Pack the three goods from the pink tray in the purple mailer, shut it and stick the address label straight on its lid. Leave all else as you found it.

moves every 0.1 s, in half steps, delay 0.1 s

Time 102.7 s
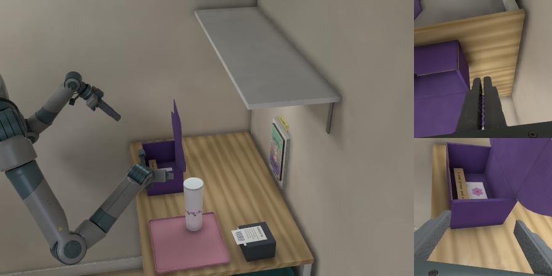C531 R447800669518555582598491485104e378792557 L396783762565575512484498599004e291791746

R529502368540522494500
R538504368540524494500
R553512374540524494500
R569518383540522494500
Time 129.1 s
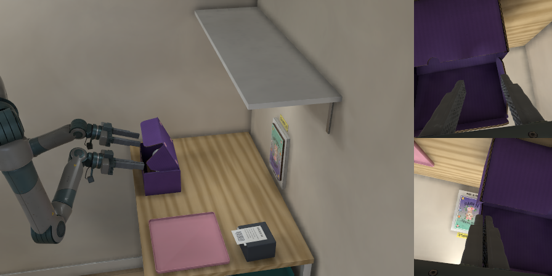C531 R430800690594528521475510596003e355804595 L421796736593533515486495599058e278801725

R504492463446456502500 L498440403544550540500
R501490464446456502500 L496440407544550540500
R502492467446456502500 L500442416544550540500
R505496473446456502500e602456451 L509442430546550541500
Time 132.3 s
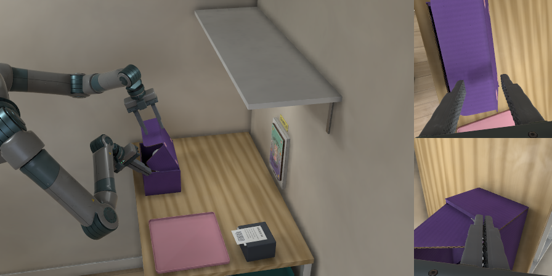C531 R436805686560571537424565497003e403782580 L442770711529595505594470516058e357737753

L507540504
L510538503
L514536503500500500488
L512532502
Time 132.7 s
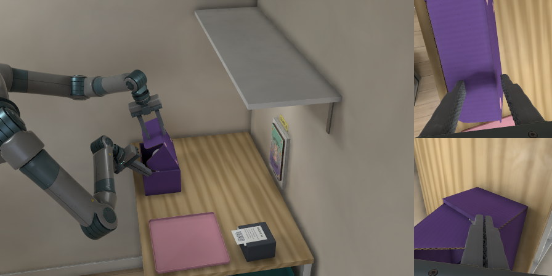C531 R436807687560571537424565497002e403782581 L443777712526597504595474516058e357739752

L506526501501500498500
L491524500502500488500
L479524497505500475500
L468532496507500463500
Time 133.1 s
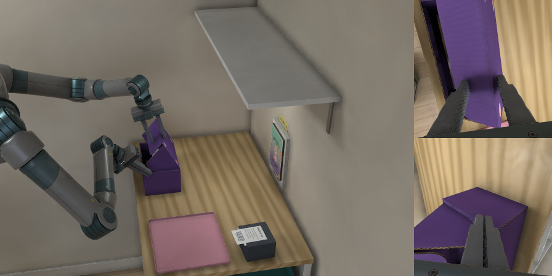C531 R436807687560571537424565497002e403782581 L445782712527596505595473516046e357741751

L463538496508500456500
L462544495508500452500
L463546496507500449500
L466548495507500449500
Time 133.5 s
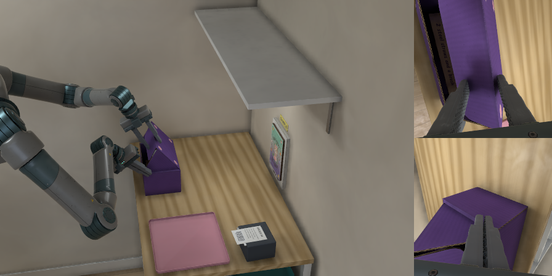C531 R436807687560571537424565497002e403782581 L440788711548587509586451514047e344752757

L471550495509500450500
L477546496509500455500
L481542497508502461500
L488526498505502473500
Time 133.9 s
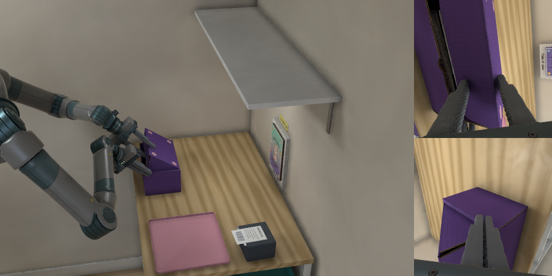C531 R436807687560571537424565497002e403782581 L435796711571569512568428512047e327766760

L492514498
L496504498500500496500
L498500499
hold
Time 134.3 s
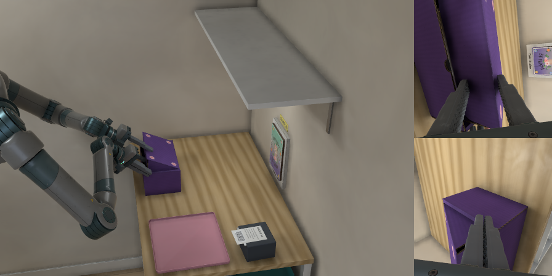C531 R436807687560571537424565497002e403782581 L433800710579560513559420510047e320771759

hold
L496498500495500525500
L489498499492500548515
L481500497489500567500
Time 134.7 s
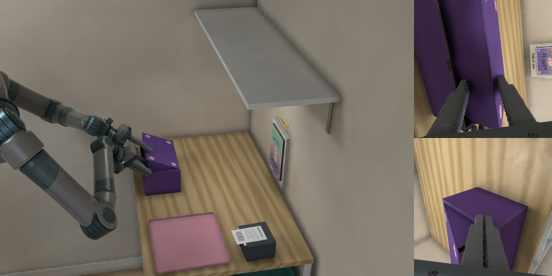C531 R436807687560571537424565497002e403782581 L433800710575565512564424511047e320771759

R500504500 L473510495488502571500
L470520493490502556500
L472532494493502537500
L477546496497500519500
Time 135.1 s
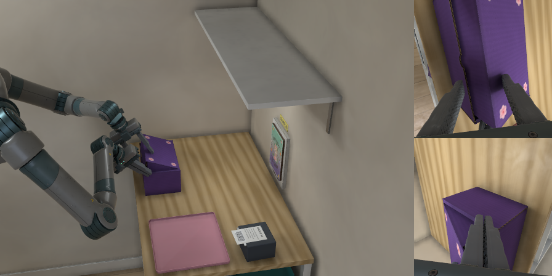C531 R436807687560571537424565497002e403782581 L429802710547588508587453514062e334761759

L485550499
L489546499
L494536499
L497524501
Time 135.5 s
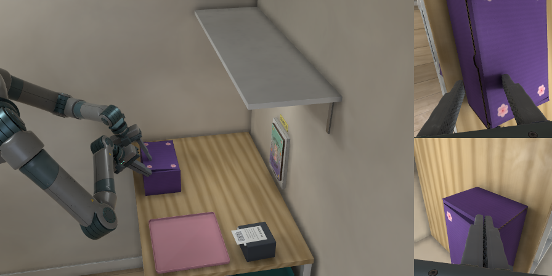C531 R436807687560571537424565497002e403782581 L427810709542590507589457515062e334762758

L499516502
hold
hold
hold
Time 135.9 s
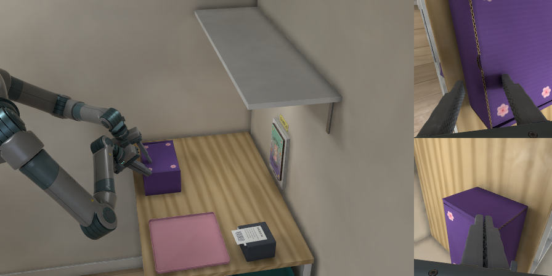C531 R436807687560571537424565497002e403782581 L427812709542590507589457514062e333764757

R500488500 L500482500
R500472496500500500524 L499462502
R505464471 L503440506500498500500
R510466435499500497500 L508430518497494501460
R529484402497502494500e515470406 L526438544494486499460
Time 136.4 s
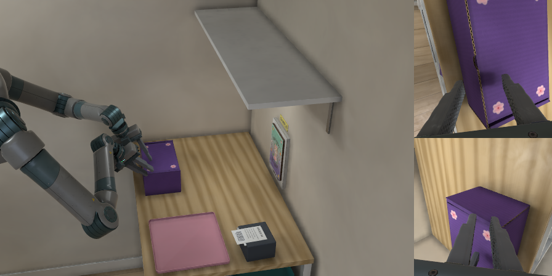C531 R437804686559571537424565497026e404781581 L427808710542591507589457515062e334762758

R545500385497502489500e512464383 L544450570490480497460
R557512379495502488500 L557462591488474493481
R562516379496502486500 L562466603488472493500
R563514377496502486500 L561466604488470493500
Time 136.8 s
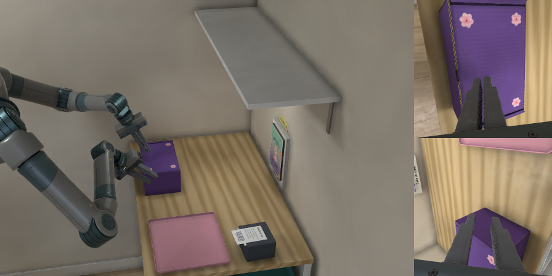C531 R443803668563569535427568497026e405776562 L434799719542590507587457525004e336757761

R561514376496504486500 L558466598488472493500
R561514376496504486500 L547472581489476494500
R562514379496504486500 L536478563491482495500
R567514382494502485500 L520486538
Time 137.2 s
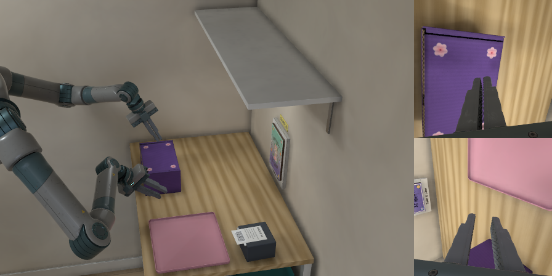C531 R454805647569565532432574496026e403767541 L444794736544590507580457543004e338753763

R574514386494502485500e489430416 L508494518
R583516390493502483500e492434432 L502496505501498498500
R591516397495504484500
R599516406493504483500
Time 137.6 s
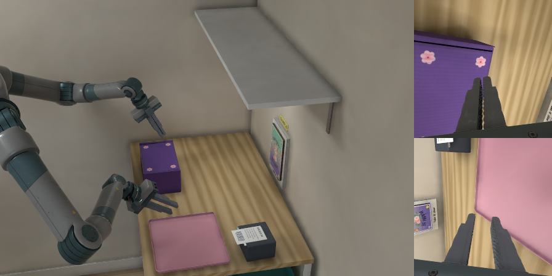C531 R466808627574560529439579495026e400755525 L447792741545589507577458547004e339751763

R604514413493504483500
R610514424494504481500
R615514428494504481500
R618516435493504480500
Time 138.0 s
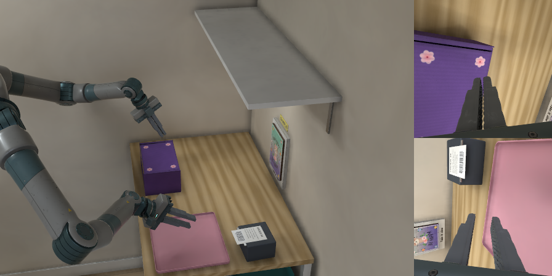C531 R484811612581553526447584493026e399749519 L448792741545589507577457547004e339751763

R614514437493504480500
R597512448495504484500
R577508460496502486500
R545504477
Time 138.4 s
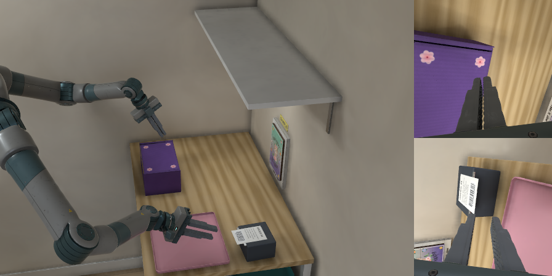C531 R504815601587545522456589491026e400751521 L448792741545589507577457547004e339751763

hold
R504496497
hold
hold
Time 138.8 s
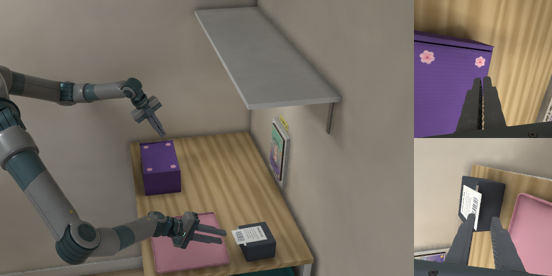C531 R510815598588542522459591490026e400752523 L448792741545589507577457547004e339751763

hold
hold
hold
R497494501
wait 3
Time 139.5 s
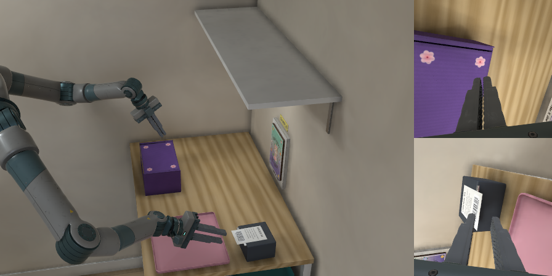C531 R510815598588542522459591490026e400752523 L448792741545589507577457547004e339751763

hold
R515502506
R535508510
R551512514
R554512514
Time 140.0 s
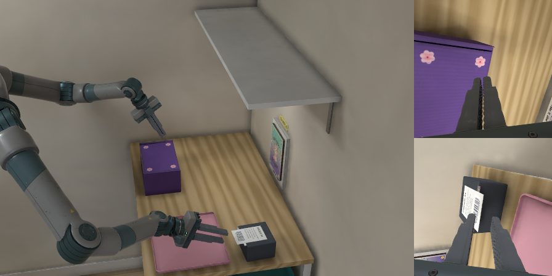C531 R512816598588542522459591490026e401753525 L447792741545589507577457547004e339751763

R548508513
R538500509500500500488
R522490505
R508482502
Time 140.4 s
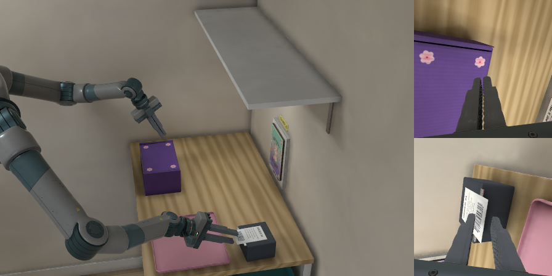C531 R521818600588542522459591490021e405756531 L448792741545589507577457547004e339751763

hold
R497488501
hold
R497496501500500500486
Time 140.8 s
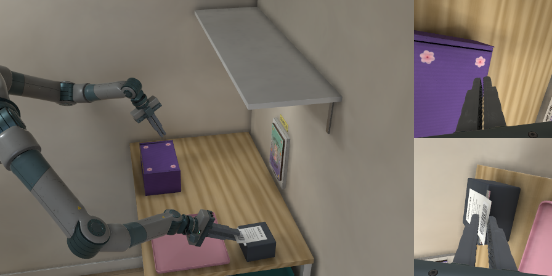C531 R523816601588542522459591490014e406755531 L448792741545589507577457547004e339751763

hold
hold
R496500500
hold
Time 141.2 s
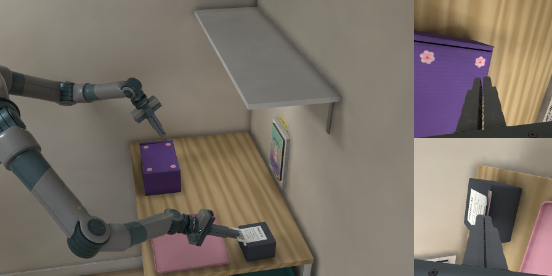C531 R523815601588542522459591490000e406755531 L448792741545589507577457547004e339751763

hold
R491482500
R487462500e512472486
R476444510e511466481
R463438525499500497500e509474487
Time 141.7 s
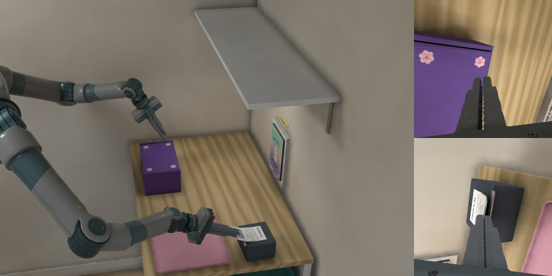C531 R522812601588542522459591490000e406753530 L448793741545589507577457547004e339751763

R448444554500502496500
R433452580501502494500
R424458597501502494500
R418460603501502494500
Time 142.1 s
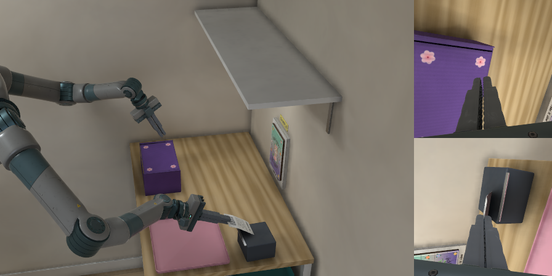C531 R514804610589540521461592491000e407751528 L447792741545589507577457547004e339751763

R417460605501502494500
R416464607501502494500e504552559
R416470607501502494500e503556570
R417476610501502494500e502560579
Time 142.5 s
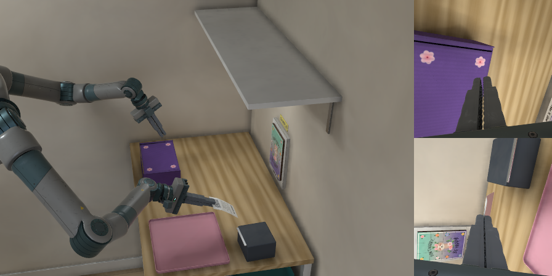C531 R500798628591537520464593492000e407758535 L448792741545589507577457547004e339751763

R417482610501502494500e498564588
R418486612501502494500e496564596
R418490612
R418490612502502496500
